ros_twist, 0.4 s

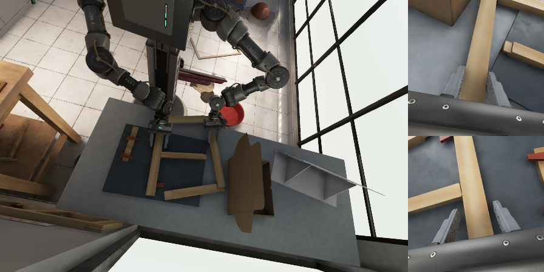R 542 183 878, 63 11 -77, 18 -98 0, 60. L 429 454 883, 65 27 -71, 39 -92 2, 40. Base. Camera 859 294 1803, -43 10 -90, -23 95 21

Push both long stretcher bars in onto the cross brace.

right_twist: {linear: {x: 0.002, y: -0.002, z: 0.001}, angular: {x: 0.00, y: 0.00, z: 0.00}}
right_gripper: {position: 0.020}
left_twist: {linear: {x: 0.000, y: 0.000, z: 0.000}, angular: {x: 0.00, y: 0.00, z: 0.00}}
left_gripper: {position: 0.030}
cmd_vel: {linear: {x: 0.000, y: 0.000}, angular: {z: 0.000}}
